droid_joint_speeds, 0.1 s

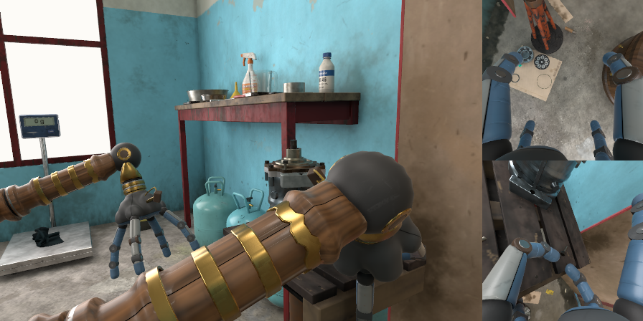R joints 11 17 -3 95 39 -72 44, 820 -185 572, 63 51 -59, 63 -78 0, 22, tips 0 -21 163, 146 0 157, 0 21 163, -146 0 158. L joints -80 -17 81 112 40 -98 73, 539 245 451, 13 -38 -91, -48 -83 28, 195, tips 0 110 179, 110 0 179, 0 -110 179, -110 0 179. Torso joints 67. Camera 393 -535 820, 46 88 -15, 88 -47 -3

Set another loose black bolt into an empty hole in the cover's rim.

[-0.05, 0.06, -0.02, -0.16, -0.01, 0.13, -0.02, 0.89, 0.000, 0.000, 0.000, 0.000, 0.000, 0.000, 0.000, 0.000, 0.000, 0.000, 0.000, 0.000, 0.00, 0.00, 0.00, 0.00, 0.00, 0.00, 0.00, 0.00, 0.000, 0.000, 0.000, 0.000, 0.000, 0.000, 0.000, 0.000, 0.000, 0.000, 0.000, 0.000, 0.000]
